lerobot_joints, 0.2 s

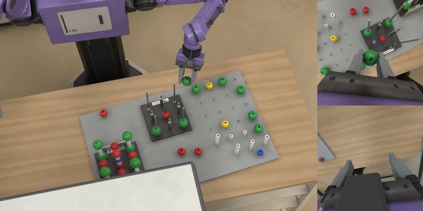R joints 155 -3 -23 77 42 -98 8, 528 -363 1089, 0 0 -100, 0 -100 0, 94. L joints 153 94 50 123 64 105 -27, 444 360 997, 38 -17 -91, -44 -90 -1, 36. Torso joints 650. Base. Camera 1349 202 2542, -47 2 -88, 13 99 -4
{"right_j1.pos": 155.5, "right_j2.pos": -3.0, "right_j3.pos": -23.3, "right_j4.pos": 76.8, "right_j5.pos": 42.0, "right_j6.pos": -98.1, "right_j7.pos": 7.9, "right_grip.pos": 100, "left_j1.pos": 153.2, "left_j2.pos": 94.1, "left_j3.pos": 50.4, "left_j4.pos": 123.0, "left_j5.pos": 63.6, "left_j6.pos": 105.4, "left_j7.pos": -27.4, "left_grip.pos": 39, "t1.pos": 649.5, "forward.pos": 0.0, "left.pos": 0.0, "turn_left.pos": 0.0}

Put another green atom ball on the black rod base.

{"right_j1.pos": 155.5, "right_j2.pos": -3.0, "right_j3.pos": -23.2, "right_j4.pos": 76.8, "right_j5.pos": 42.0, "right_j6.pos": -98.1, "right_j7.pos": 7.9, "right_grip.pos": 100, "left_j1.pos": 153.2, "left_j2.pos": 91.7, "left_j3.pos": 49.4, "left_j4.pos": 126.6, "left_j5.pos": 70.2, "left_j6.pos": 101.2, "left_j7.pos": -28.3, "left_grip.pos": 30, "t1.pos": 649.5, "forward.pos": 0.0, "left.pos": 0.0, "turn_left.pos": 0.0}
